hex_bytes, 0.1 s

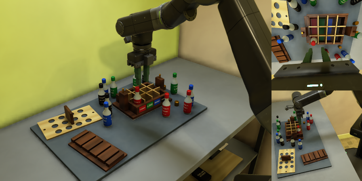R 18 454 910, 0 100 0, 73 0 69, 30. Base. Camera 621, -1 48 88, 100 2 0

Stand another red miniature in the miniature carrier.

72788D834800800800B9D800800800
